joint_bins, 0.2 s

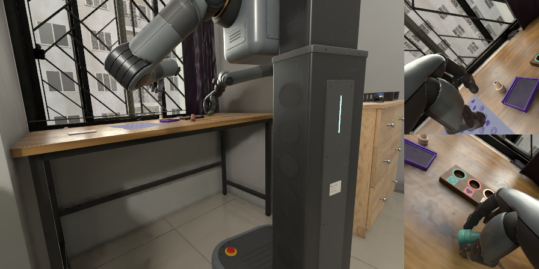R joints 53 49 -70 105 46 -52 59, 578 -39 800, -16 15 -98, 94 33 -10, 10, tips 15 27 123, 25 63 125, 6 44 65, -13 41 57. L joints -3 50 -14 130 13 -57 41, 550 267 899, 34 -1 -94, -94 7 -34, 18, tips 17 -22 124, 26 -70 125, 6 -44 75, -13 -40 66. Torso joints 603. Base. Camera -447 493 854, 90 -41 -16, -43 -90 -5

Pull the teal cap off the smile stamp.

132 121 119 132 97 106 141 0 128 128 128 128 128 128 128 129 127 128 128 128 128 128 128 128 128 128 128 49 128 128 128 128 128 128 128 128 128 128 128 128 128 128 128 128
